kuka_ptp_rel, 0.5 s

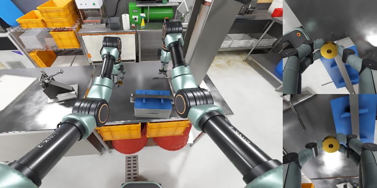R joints 64 -12 53 -7 -108 -160, 702 -131 320, 17 0 -98, -96 22 -17, 22, tips 0 -20 145, 12 18 146, -12 21 146. L joints 57 -12 55 -7 -113 160, 655 130 258, 0 1 -100, 89 -46 0, 22, tips 0 20 145, 12 -18 146, -12 -20 146. Torso joints 844. Base. Head 0 49. Camera 135 -3 753, 65 0 -76, 0 -100 0

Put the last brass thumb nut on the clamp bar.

R: PTP_REL {A1 0.23, A2 -0.08, A3 -0.54, A4 -0.04, A5 0.26, A6 0.11}
R: GRIP(6.8)
L: PTP_REL {A1 0.13, A2 0.16, A3 -0.34, A4 0.18, A5 0.18, A6 -0.02}
L: GRIP(7.5)
SET_base({forward -12.1, left -44.7, turn_left -2.09})
